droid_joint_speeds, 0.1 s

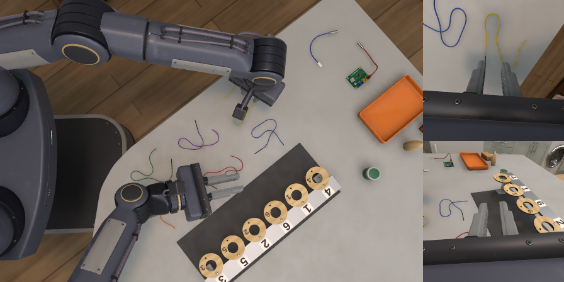R joints 15 56 34 110 11 -57 113, 633 -71 117, 95 16 -26, 23 -95 24, 17. L joints -10 72 -9 29 -11 83 64, 683 142 71, -1 0 -100, -82 57 1, 23. Torso joints 449. Camera 580 -79 900, 1 13 -99, 100 -3 0

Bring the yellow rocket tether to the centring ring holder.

[0.13, 0.45, 0.11, -0.11, -0.25, -0.90, 0.59, 0.84, 0.10, 0.54, 0.00, -0.82, 0.03, 0.29, 0.08, 0.79, 0.001]
